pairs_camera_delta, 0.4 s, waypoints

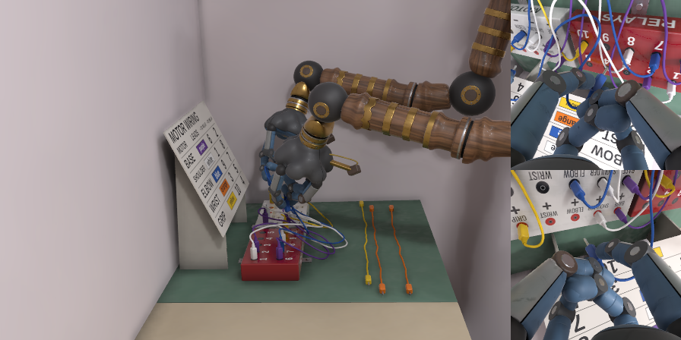R 41 14 1769, -36 93 -11, -68 -34 -65, 0, tips 0 17 151, 14 0 179, 0 -24 111, -14 0 179. L 72 69 1551, -26 73 63, 53 66 -54, 0, tips 0 -18 149, 15 0 179, 0 25 111, -13 1 179. Base. Camera 600, -6 -97 -25

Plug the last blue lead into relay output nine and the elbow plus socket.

R: position x=-5 y=+49 z=+6 rotation rx=-0.8 ry=+1.8 rz=+1.5 thumb thumb_x=+0 thumb_y=+4 thumb_z=-2 index index_x=-6 index_y=+0 index_z=-3 middle middle_x=+0 middle_y=-2 middle_z=+2 ring ring_x=+6 ring_y=+0 ring_z=-3 | L: position x=+2 y=+44 z=+22 rotation rx=+1.5 ry=-1.8 rz=+0.4 grip=+1 thumb thumb_x=+0 thumb_y=-4 thumb_z=-4 index index_x=-4 index_y=-1 index_z=-1 middle middle_x=+0 middle_y=+1 middle_z=+2 ring ring_x=+4 ring_y=+0 ring_z=-2 | base forward=+0 left=+0 turn_left=+0.0
